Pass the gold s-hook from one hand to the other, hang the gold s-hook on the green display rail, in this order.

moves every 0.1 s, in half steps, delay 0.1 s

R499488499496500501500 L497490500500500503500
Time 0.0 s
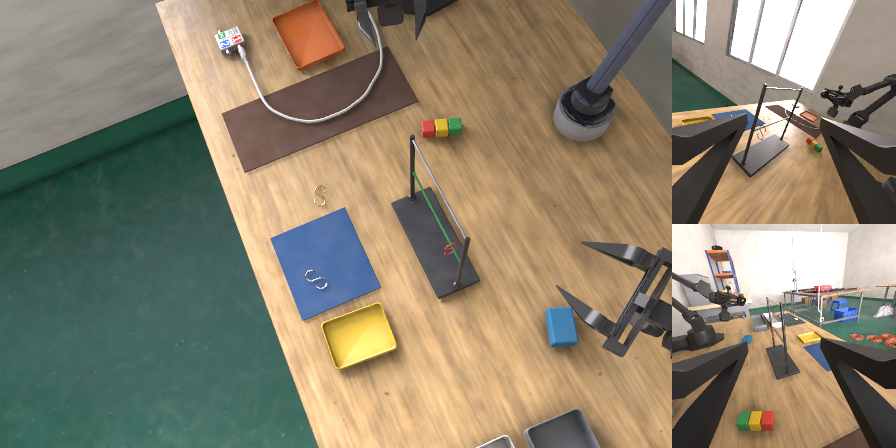C567 R498714421504509400400507497066 L557713323419508557554477581066

R497486497
R494482497499500501500
R491486492504498499500
R484494484511496497478
R473504473520494497500
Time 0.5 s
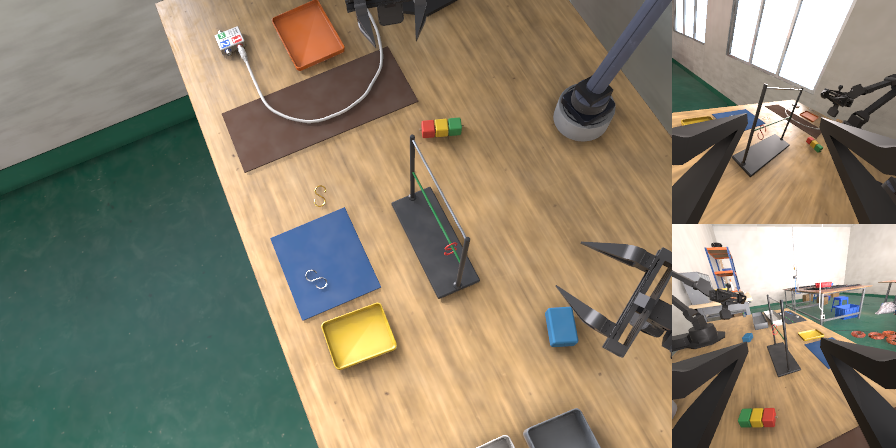C567 R498715420505511401400508496064 L557713323418508557554477581066

R463518460528492497500
R450530451537492497500
R442536442541494499500
R433544434542494500500
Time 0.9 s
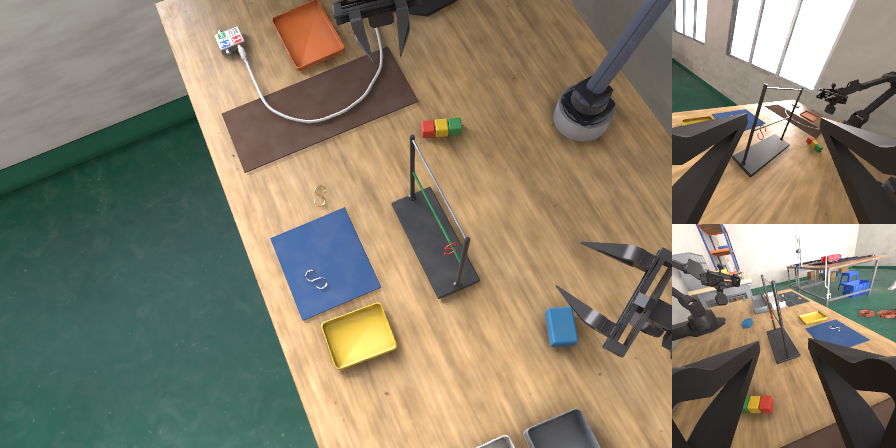C567 R493719415510528404401514494044 L557713323418508557554477581066

R426548427542496503500
R423554421541496507500
R422558414541496510500
R423562410538498513500
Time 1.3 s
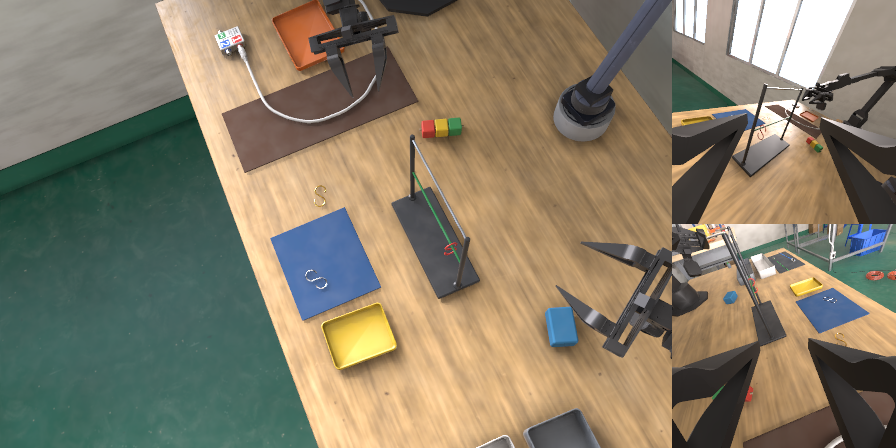C567 R483729405512550415402517496044 L557713323418508557554477581066

R426566407537498517500
R429568410535500521500
R431570411533502524500
R439566422528502525500
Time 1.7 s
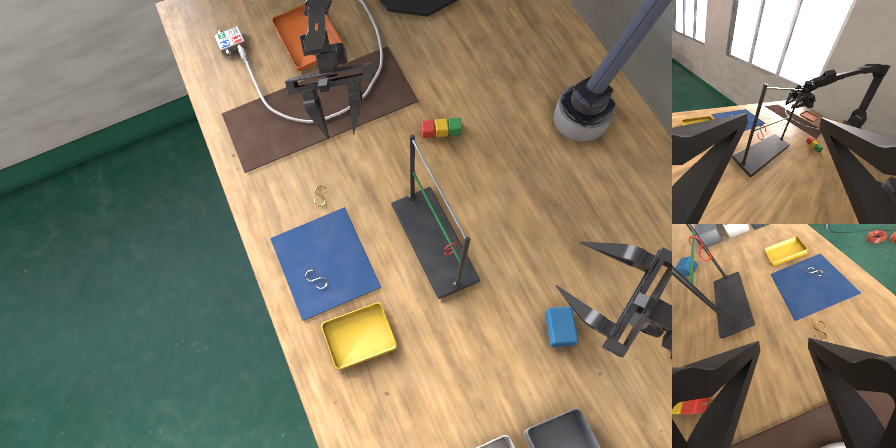C567 R471742392508569428401512500044 L557713323418508557554477581066

R453556434523502525500
R470542451517500520500
R482526465
R489510475503498508500
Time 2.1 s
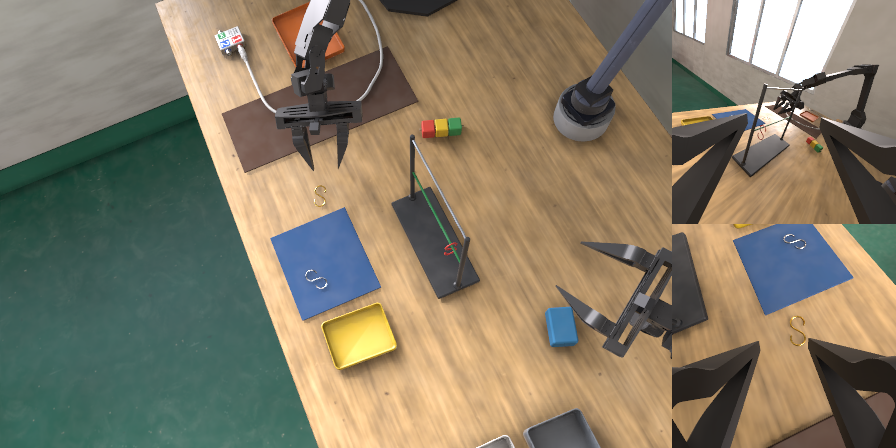C567 R465754384500580439400502503044 L557713323418508557554477581066

hold
hold
hold
hold
R494486480
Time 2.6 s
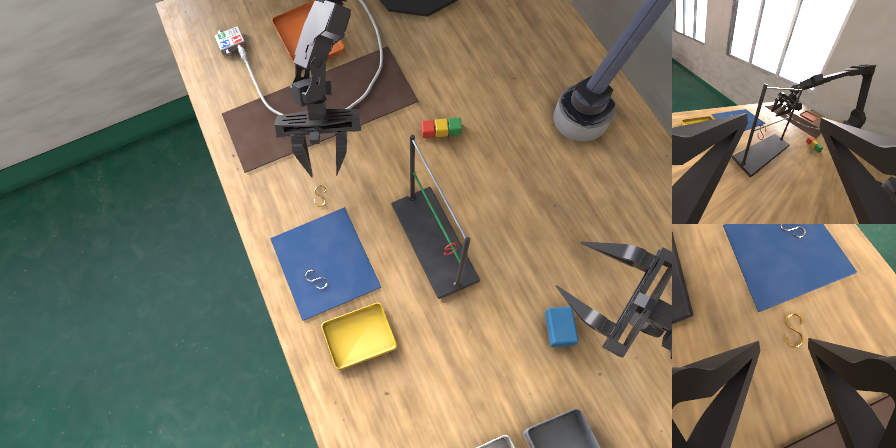C567 R464757383499581441400500502044 L557713323418508557554477581066

R489494475493502504500
R483506466490506504500
R479516462487508504500
R482518465
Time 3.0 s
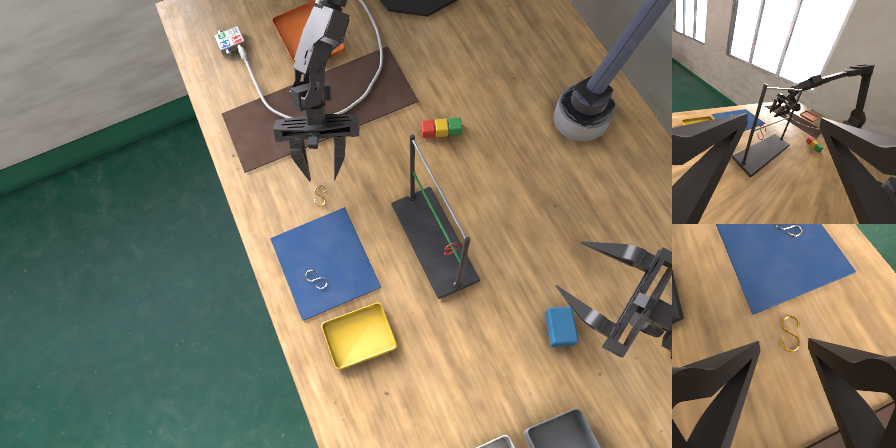C567 R462759381497580440400499504044 L557713323418508557554477581066

R486514472492506503500
hold
R494490483
hold
